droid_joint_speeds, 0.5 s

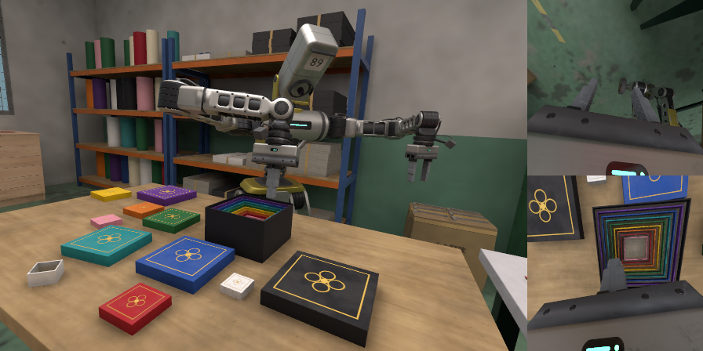R joints 107 55 -105 117 -96 88 -77, 427 -251 932, 19 -16 -97, -67 -74 -1, 0. L joints 91 82 -83 115 94 -97 34, 361 371 938, 0 0 -100, 1 -100 0, 61. Torso joints 353. Base. Camera 992 -525 1097, -90 40 -19, 40 92 5

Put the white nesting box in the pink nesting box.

[-0.01, 0.49, -0.03, -0.18, -0.27, 0.08, -0.18, 1.00, 0.00, 0.00, 0.00, 0.00, 0.00, 0.00, 0.00, 0.45, 0.000, 0.000, 0.000, 0.000]
